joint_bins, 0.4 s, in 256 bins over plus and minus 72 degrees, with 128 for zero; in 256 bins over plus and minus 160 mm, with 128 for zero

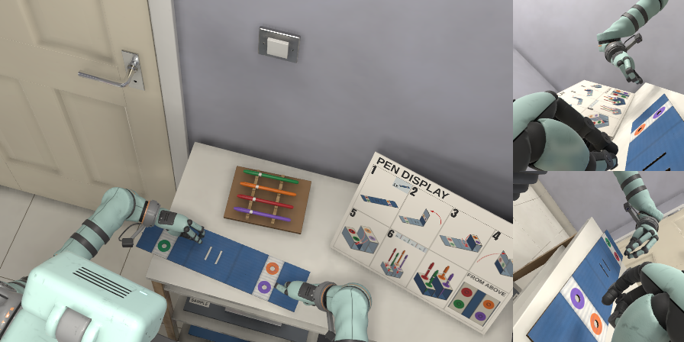R joints 12 41 -13 99 108 -84 -55, 404 -231 59, 19 16 -97, 0 99 16, 28, tips 13 11 91, 13 67 91, 5 36 62. L joints 20 11 -11 78 112 -80 -61, 444 33 62, 10 -64 -77, -13 75 -64, 0, tips 12 -34 104, 18 -42 105, 3 -41 105. Torso joints 286. Base. Camera -126 -296 1678, 44 15 -89, 38 -92 3

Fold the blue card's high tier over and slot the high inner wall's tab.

128 128 128 127 130 127 129 88 128 128 128 128 128 128 128 128 128 128 128 128 128 128 128 128 0 128 128 128 128 128 128 128 128 128 128 128 128 128
